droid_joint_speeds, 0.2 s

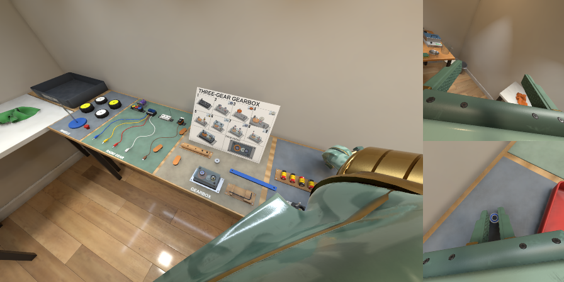R joints -29 38 36 75 22 -63 -85, 114 -784 25, -7 -70 -71, -100 9 0, 17. L joints 67 24 43 139 109 121 -59, 222 634 610, 32 95 -7, 91 -28 29, 110. Torso joints 427. Base. Head -31 48. Camera 106 -41 640, 57 -34 -75, -52 -85 0

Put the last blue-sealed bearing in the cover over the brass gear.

[-0.20, 0.02, 0.23, 0.36, 0.26, -0.32, -0.02, 1.00, 0.00, 0.00, -0.01, 0.00, 0.00, 0.00, 0.00, 0.00, 0.000, 0.000, 0.000, 0.00, 0.00, 0.00]
